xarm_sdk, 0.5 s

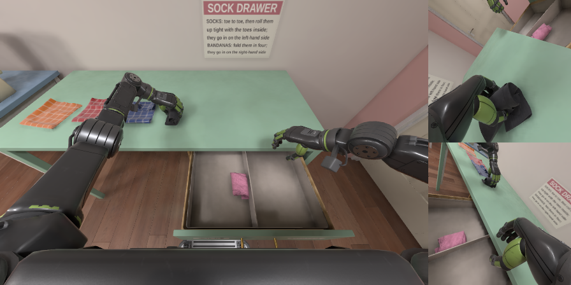R 383 -243 276, 11 10 -99, 77 62 15, 42, tips 15 18 125, 21 76 125, 4 75 125, -13 76 122, -27 78 109. L 653 198 213, 22 -13 -97, 4 99 -12, 29, tips 14 -25 125, 21 -70 125, 4 -68 125, -13 -67 122, -28 -69 109. Base. Head 0 52. Camera 98 -1 694, 61 0 -79, 0 -100 0
right.set_servo_cartesian([383.2, -243.0, 276.4, 171.6, -0.4, 128.6])
right.set_gripper_position(372)
right.move_thumb(15.1, 18.4, 124.8)
right.move_index(21.0, 75.5, 125.5)
right.move_middle(4.2, 75.2, 125.4)
right.move_ring(-12.6, 76.0, 122.0)
right.move_little(-27.5, 78.1, 109.2)
left.set_servo_cartesian([652.8, 197.9, 212.6, -172.7, 12.7, 179.6])
left.set_gripper_position(258)
left.move_thumb(14.4, -24.7, 124.7)
left.move_index(20.8, -69.6, 125.0)
left.move_middle(4.0, -68.0, 125.2)
left.move_ring(-12.7, -67.3, 121.8)
left.move_little(-27.7, -68.7, 109.0)
base.move(0.0, 0.0, 0.0)
head.move(0.0, 52.0)

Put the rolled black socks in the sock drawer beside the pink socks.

right.set_servo_cartesian([383.1, -242.9, 276.4, 171.6, -0.4, 128.6])
right.set_gripper_position(373)
right.move_thumb(15.1, 17.7, 124.6)
right.move_index(21.0, 75.1, 125.4)
right.move_middle(4.2, 75.1, 125.5)
right.move_ring(-12.7, 76.5, 122.0)
right.move_little(-27.5, 78.6, 109.2)
left.set_servo_cartesian([653.4, 195.6, 212.2, -171.0, 12.4, 179.9])
left.set_gripper_position(38)
left.move_thumb(14.7, -34.8, 124.2)
left.move_index(20.9, -58.5, 124.8)
left.move_middle(4.0, -59.1, 125.7)
left.move_ring(-12.8, -56.6, 122.0)
left.move_little(-27.8, -59.6, 109.0)
